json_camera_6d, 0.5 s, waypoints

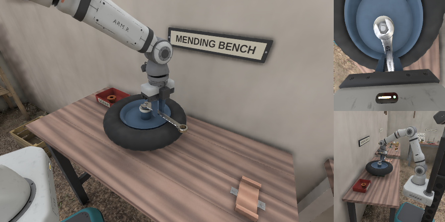R -33 2 593, -3 81 58, 76 -36 54, 20. Base. Camera 507, 4 -82 -58
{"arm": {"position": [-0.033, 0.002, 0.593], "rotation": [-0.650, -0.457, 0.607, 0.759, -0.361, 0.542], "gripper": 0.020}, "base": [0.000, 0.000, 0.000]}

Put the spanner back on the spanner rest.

{"arm": {"position": [-0.033, 0.003, 0.595], "rotation": [-0.687, -0.440, 0.578, 0.725, -0.375, 0.578], "gripper": 0.000}, "base": [0.000, 0.000, 0.000]}
